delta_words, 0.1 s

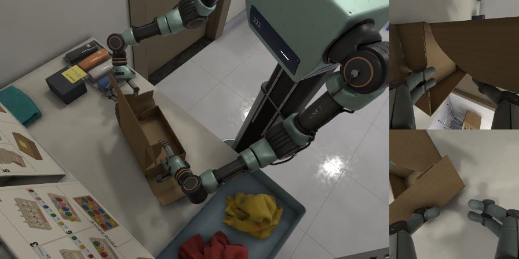R -174 997 706, 12 73 -68, -96 26 12, 46, tips 0 -32 130, 12 31 131, -12 31 131. L 4 972 469, -45 47 76, -23 -88 41, 67, tips 0 43 142, 12 -41 144, -12 -41 144. Base. Camera 1080, 11 86 51, 99 -12 0

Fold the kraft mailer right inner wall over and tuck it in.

R right 11 up 5 near 16 tipnear 1 cw 10 tipright 8 open 1t500500500i500500500m500500500 L right 1 down 5 tipaway 0 open 12t500499500i500486500m500491500 B500500500
